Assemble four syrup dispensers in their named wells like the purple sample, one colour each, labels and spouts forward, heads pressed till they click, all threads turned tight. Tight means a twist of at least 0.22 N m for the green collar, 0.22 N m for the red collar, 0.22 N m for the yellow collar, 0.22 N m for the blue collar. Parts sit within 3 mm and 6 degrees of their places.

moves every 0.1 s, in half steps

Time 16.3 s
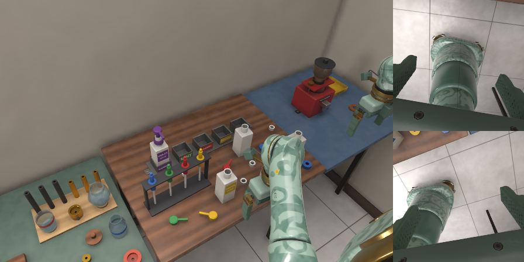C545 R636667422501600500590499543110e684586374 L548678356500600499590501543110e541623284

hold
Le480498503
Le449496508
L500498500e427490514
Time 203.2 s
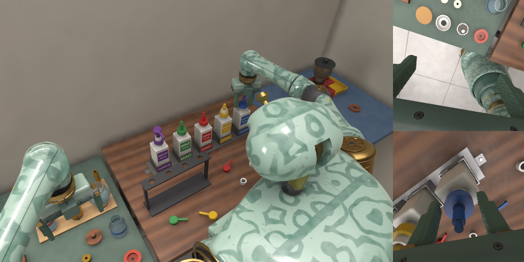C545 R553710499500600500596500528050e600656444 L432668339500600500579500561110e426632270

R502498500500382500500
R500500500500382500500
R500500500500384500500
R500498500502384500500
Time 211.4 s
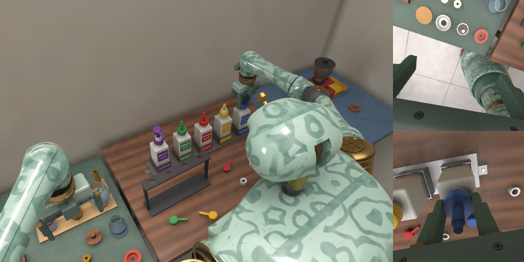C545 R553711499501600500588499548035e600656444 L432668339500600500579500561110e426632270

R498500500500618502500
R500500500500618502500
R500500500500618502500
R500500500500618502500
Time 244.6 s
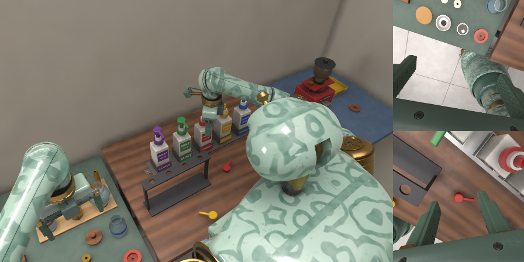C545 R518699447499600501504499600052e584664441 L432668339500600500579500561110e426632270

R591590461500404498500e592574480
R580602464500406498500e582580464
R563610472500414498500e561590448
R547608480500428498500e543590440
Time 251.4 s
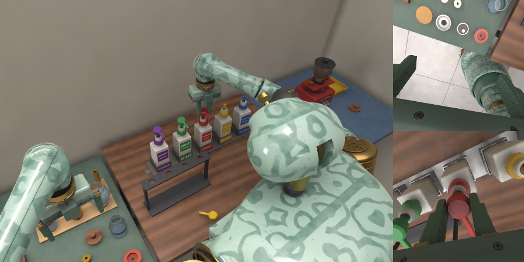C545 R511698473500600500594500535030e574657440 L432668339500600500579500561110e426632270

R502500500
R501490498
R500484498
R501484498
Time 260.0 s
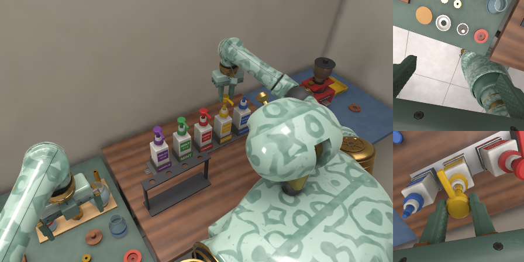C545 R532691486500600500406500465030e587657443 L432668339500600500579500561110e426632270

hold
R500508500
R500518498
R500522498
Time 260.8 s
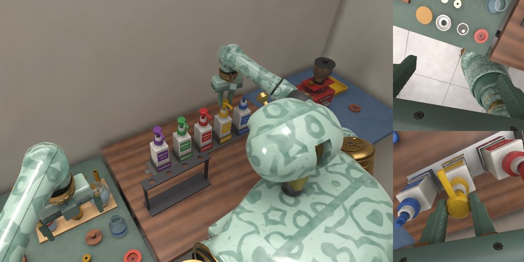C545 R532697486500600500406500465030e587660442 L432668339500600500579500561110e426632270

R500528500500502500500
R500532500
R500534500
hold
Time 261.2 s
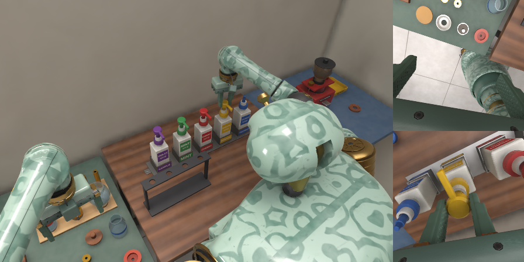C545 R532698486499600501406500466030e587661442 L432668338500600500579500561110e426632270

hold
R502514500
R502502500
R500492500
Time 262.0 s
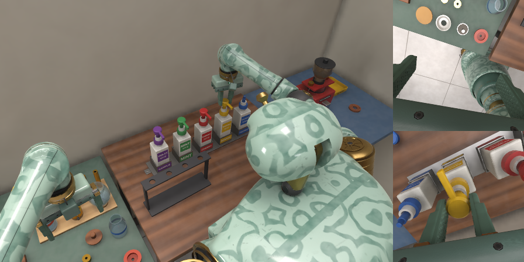C545 R532696486500600500406500466030e587660443 L432668339500600500579500561110e426632270

hold
hold
R500500498
R500508500
R500514500
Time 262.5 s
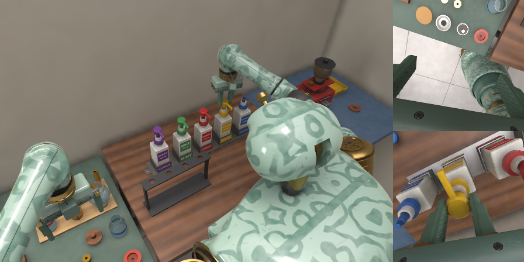C545 R532698486500600500406500466030e587660442 L432668339500600500579500561110e426632270

R502510500
hold
hold
hold
R500502500500500500522
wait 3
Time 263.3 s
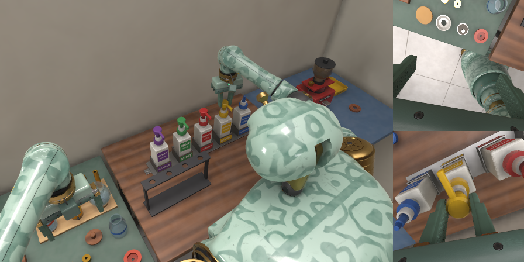C545 R532698486500600500406500466030e587661442 L432668339500600500579500561110e426632270

hold
hold
hold
hold
R501494498
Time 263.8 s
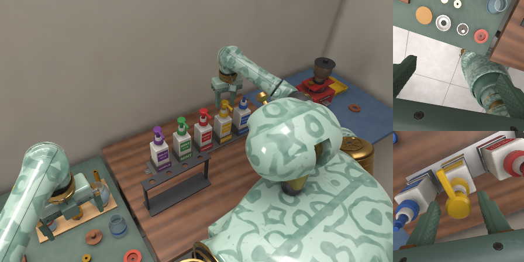C545 R532699486500600500406500466052e587661442 L432668339500600500579500561110e426632270

R501476498500502500500
R506456499500504500500
R524442490500514500500
R551442481500526500500
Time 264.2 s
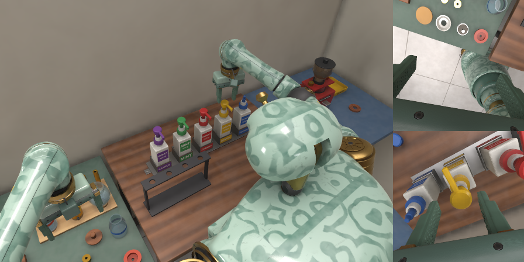C545 R534691485500600500404500470052e590656444 L432668339500600500579500561110e426632270

R580482472500538500500
R601532465498548500500
R602570463496554501500
R597588466498558499500
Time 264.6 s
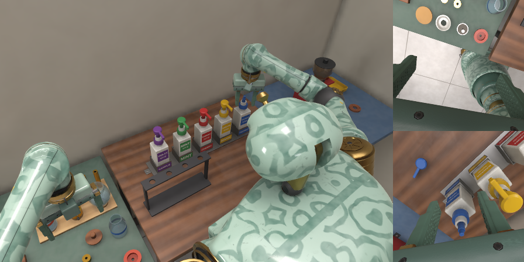C545 R553695478499600501400499504052e614657441 L432668339500600500579500561110e426632270

R587600468498560499500
R579606470498558500500
R568610475498552500500
R555608480500544500500
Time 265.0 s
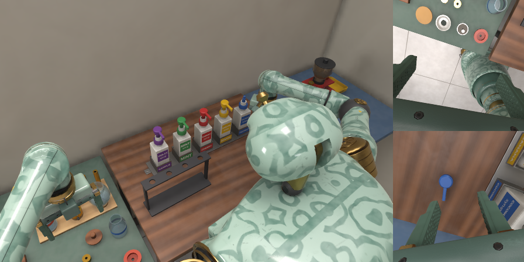C545 R571718472500600500411500545052e632662433 L432668339500600500579500561110e426632270

R534588488500530500500
R517558494500516500500
R505530497500508500500
hold
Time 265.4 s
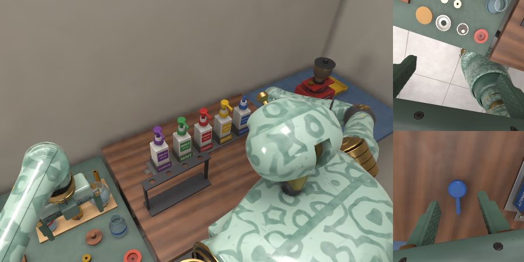C545 R575732471500600500419500559052e635665430 L432668339500600500579500561110e426632270

hold
hold
R502514500
R502534500
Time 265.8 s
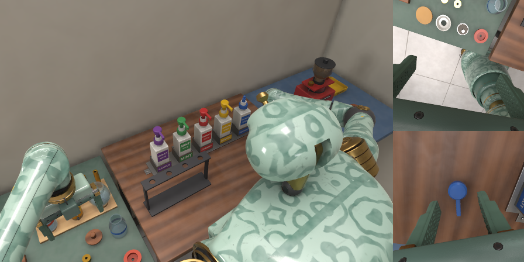C545 R576734471500600500419500559052e635665430 L432668339500600500579500561110e426632270

R502550500
R502558500
R500550500
R500534500
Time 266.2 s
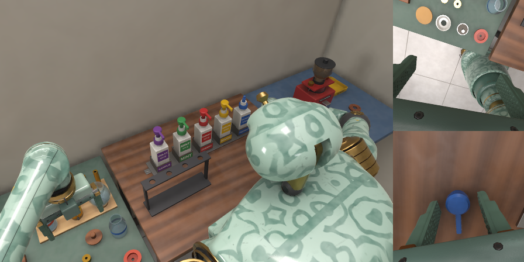C545 R576745471500600500419500559052e632670429 L432668339500600500579500561110e426632270

R500516500
hold
hold
hold
R500498498500500500470
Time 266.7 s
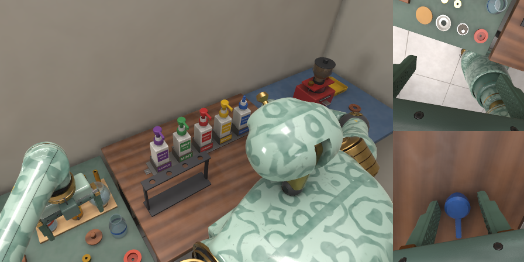C545 R576747471500600500419500559052e632672429 L432668339500600500579500561110e426632270

hold
hold
hold
R502488500500502500500
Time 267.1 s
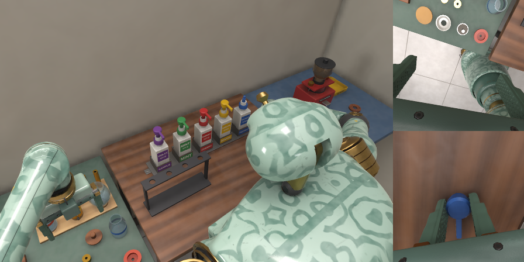C545 R576746471500600500419500559030e632671429 L432668339500600500579500561110e426632270

R500468502500506500500
R497438505500522500500
R491406513500550500500
R482388521498574500500
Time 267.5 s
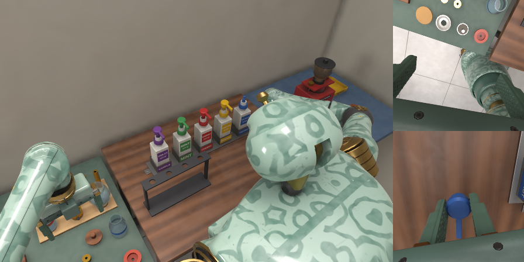C545 R574731473500600501438499578030e633666431 L432668339500600500579500561110e426632270

R475388531498590500500
R470394538498596499500
R465402543498596499500
R460408549500598500500
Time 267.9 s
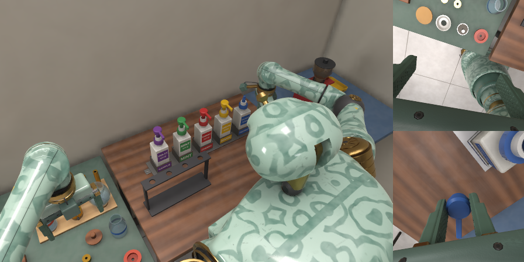C545 R567708481500600499504501600030e626659437 L432668339500600500579500561110e426632270

R456412554500598500500
R451416561500592500500
R447426569502582500500
R455452558502562500500
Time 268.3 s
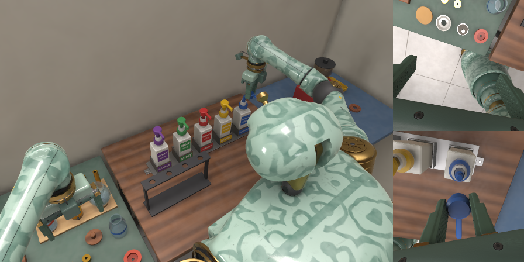C545 R556691495500600499564501577030e608651444 L432668339500600500579500561110e426632270

R468486539502538500500
R486506520502520500500
R496508507
hold
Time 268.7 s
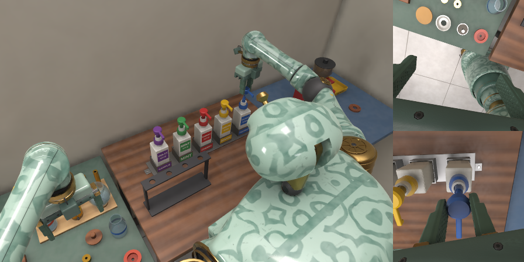C545 R553691499500600500573500568030e600649445 L432668339500600500579500561110e426632270

hold
hold
hold
R502500500
hold
R502500500
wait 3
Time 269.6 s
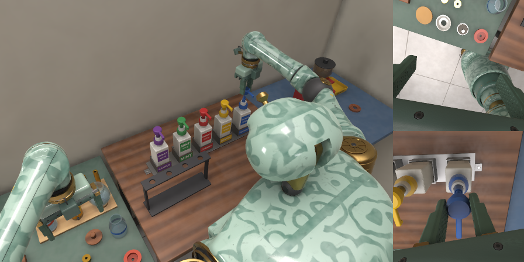C545 R553692499500600500573500568030e600649445 L432668339500600500579500561110e426632270

R500508500500498500500
R500518500500496500500
R500522500
R502522500
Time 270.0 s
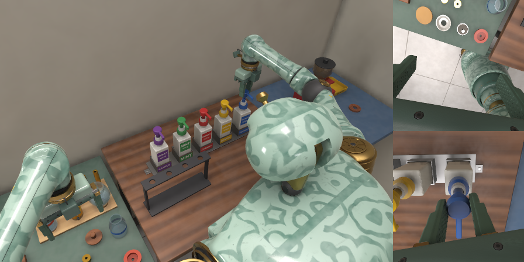C545 R553696499500600500572500570030e600651445 L432668339500600500579500561110e426632270

R502520500
R500520500
R500524500
R500528500
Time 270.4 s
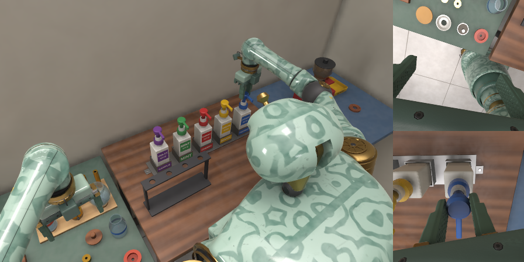C545 R553698499500600500572500570030e600652444 L432668339500600500579500561110e426632270

R500530500
R500528500
hold
R500526500
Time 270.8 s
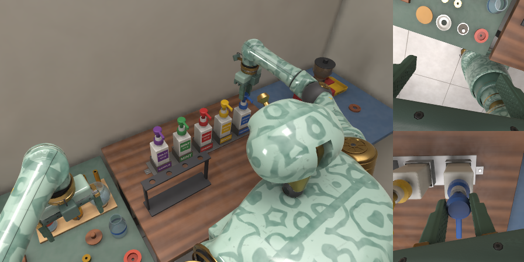C545 R553699499500600501572499569030e600653444 L432668338500600500579500561110e426632270

R500514500
R502500500
R500492500
R500484500
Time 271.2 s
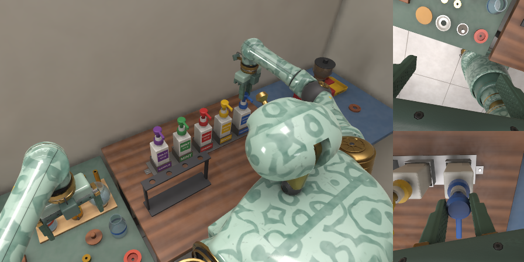C545 R553698499500600500572500569030e600652444 L432668339500600500579500561110e426632270

hold
R501494498
hold
hold
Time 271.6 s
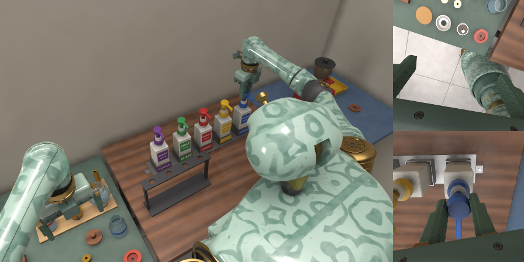C545 R553697499500600500572500569030e600652444 L432668339500600500579500561110e426632270

hold
hold
R500506500
R500514500
hold
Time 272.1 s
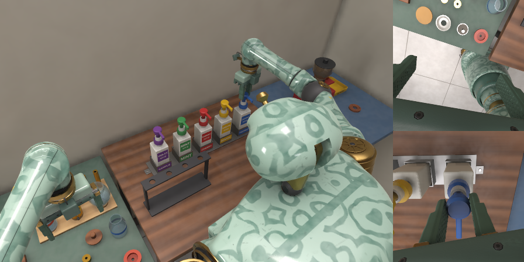C545 R553698499500600500572500570030e600652444 L432668339500600500579500561110e426632270

R501502498
hold
hold
R500500500500500500530
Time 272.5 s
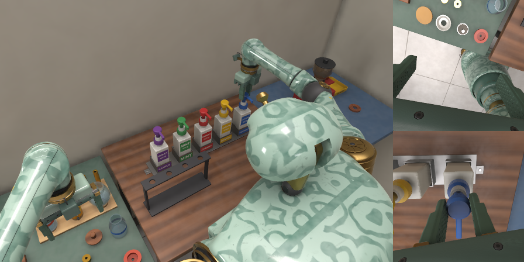C545 R553698499500600500572500570032e600652444 L432668339500600500579500561110e426632270

hold
hold
hold
R501496498
R501480498
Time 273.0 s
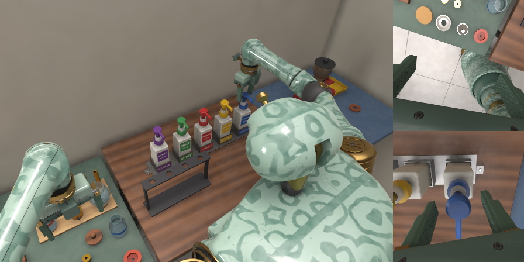C545 R553698499500600500572500570060e600652444 L432668339500600500579500561110e426632270

R504460493
R518436471
R531418449
R543418432
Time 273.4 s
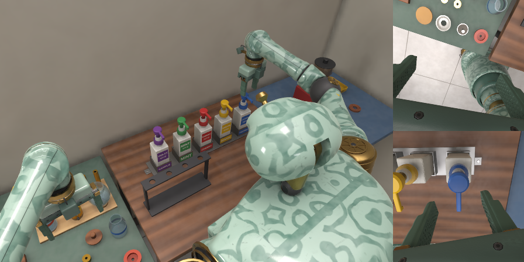C545 R557686493500600501572500569060e608647444 L432668339500600500579500561110e426632270

R547432425
R540456437
R526478456
R513492478
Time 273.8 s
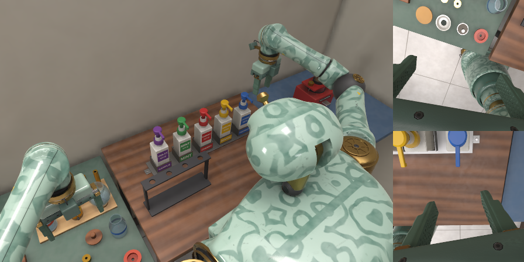C545 R565675481500600501572499569060e622642441 L432668339500600500579500561110e426632270

hold
hold
hold
hold
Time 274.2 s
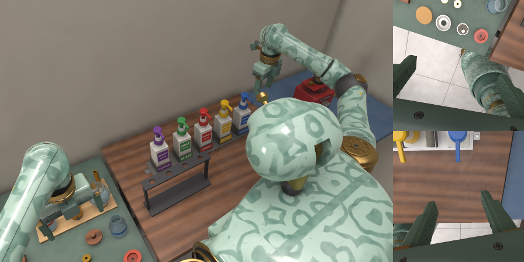C545 R565675480500600500572500569060e622641440 L432668339500600500579500561110e426632270

hold
hold
hold
hold
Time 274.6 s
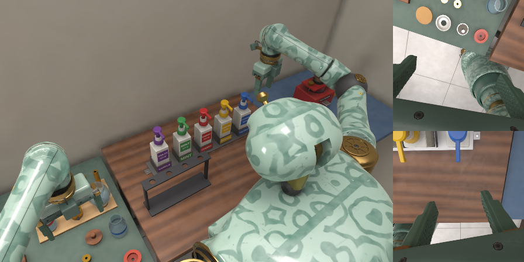C545 R565675480500600500572500569060e622641440 L432668339500600500579500561110e426632270

hold
hold
hold
hold
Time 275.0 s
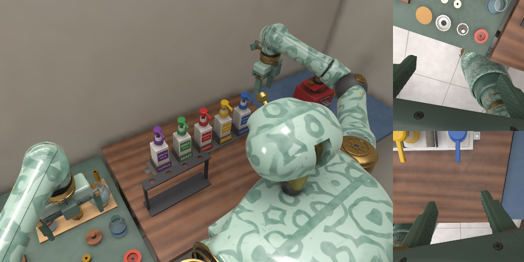C545 R565675480500600500572500569060e622641440 L432668339500600500579500561110e426632270

done
